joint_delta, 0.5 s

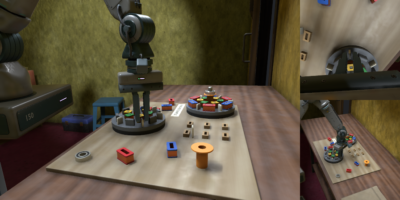R joints -4 34 -16 117 17 32 48, 497 -69 858, -1 1 -100, -95 -30 1, 13. Torso joints 517. Camera 579 -613 1042, -10 96 -25, 99 9 -5

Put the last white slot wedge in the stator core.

R485521467398503585576505
